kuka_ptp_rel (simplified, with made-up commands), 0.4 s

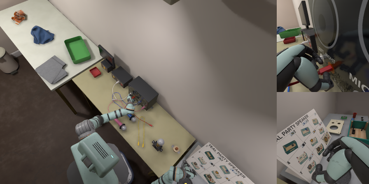R joints 35 12 8 121 40 -136 138, 534 -296 293, 66 30 -69, 26 -95 -17, 13, tips 14 21 90, 14 58 92, 5 36 63. L joints 15 24 -8 85 -8 -90 150, 519 452 39, 62 24 -75, 12 -97 -21, 13, tips 14 -21 90, 14 -58 92, 5 -37 61. Torso joints 302. Base. Camera 136 -146 1464, 28 39 -88, 86 -50 6

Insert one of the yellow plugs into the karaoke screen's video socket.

R: PTP_REL {A1 0.09, A2 -0.10, A3 0.07, A4 0.11, A5 0.04, A6 -0.22, A7 0.01}
R: GRIP(13.8)
L: PTP_REL {A1 -3.34, A2 3.65, A3 0.56, A4 9.41, A5 5.50, A6 -0.44, A7 -4.98}
L: GRIP(12.9)
